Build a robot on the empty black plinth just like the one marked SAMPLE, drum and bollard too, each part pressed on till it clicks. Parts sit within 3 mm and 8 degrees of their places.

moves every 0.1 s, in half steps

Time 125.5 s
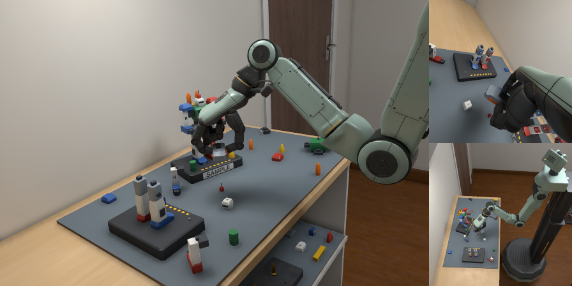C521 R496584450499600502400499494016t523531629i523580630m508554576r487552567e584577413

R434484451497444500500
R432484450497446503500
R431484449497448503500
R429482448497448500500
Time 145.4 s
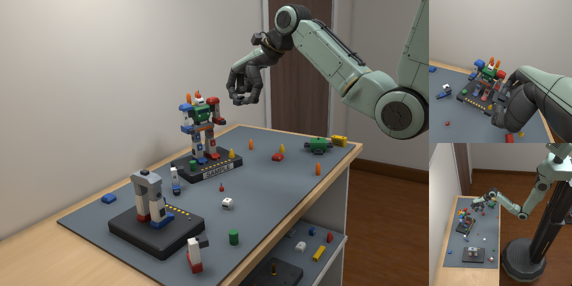C521 R514564487480597488439497579013t522533629i523576631m508554576r486552567e593554414

R454506437497436500500
R450504439497438500500
R447506439497438500500
R444506439497438500500
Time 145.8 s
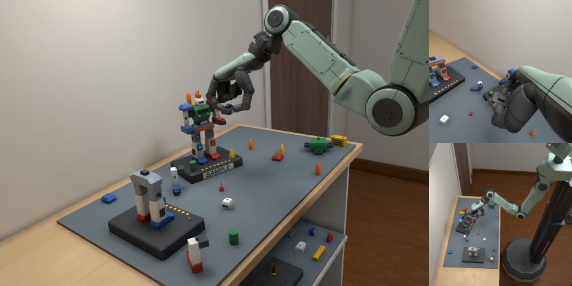C521 R504565473488597480409498542013t522533629i523576631m508554576r486552567e588552418

R443504441497438500500
R440504441499438502500
R438504440499440502500
R440506438497442500500
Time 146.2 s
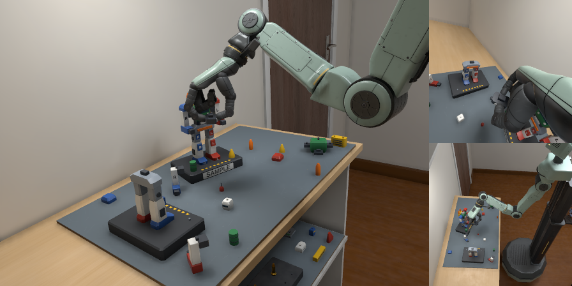C521 R492566459499597477400498496013t522533629i523576631m508554576r486552567e578549424

R439506435497442500500
R436504433497444500500
R435504431499446502500
R433506430499448502500
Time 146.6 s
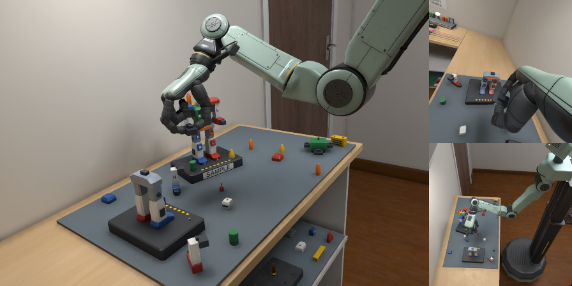C521 R479567444509597479411498454013t522533629i523576631m508554576r486552567e564542427

R433506427498452499500
R432506426500454500500
R432508426499460502500
R436512430499474502500
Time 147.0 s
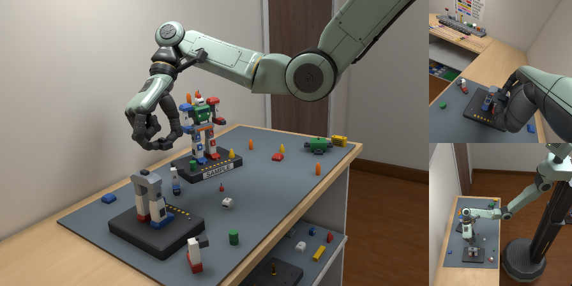C521 R466569430516597483430499429013t522533629i523576631m508554576r486552567e547533426

R448518440499486502500
R467526462
R483528483
R494518495
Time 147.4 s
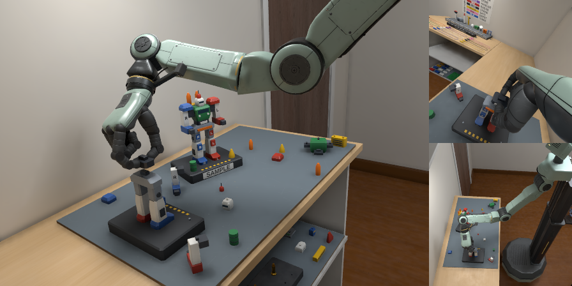C521 R456575418518597484438498422013t522533629i523576631m508554576r486552567e541529423

R500508500t501509495
R500504500t500506497i502490495
Rt500503498i502492497
hold
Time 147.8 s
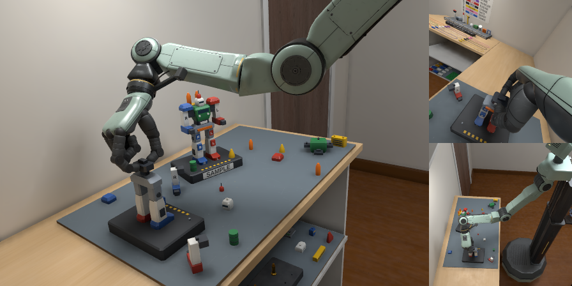C521 R456576418518597483437498422013t522533629i524576631m508554576r486552567e541529423

hold
Ri501492496
hold
hold
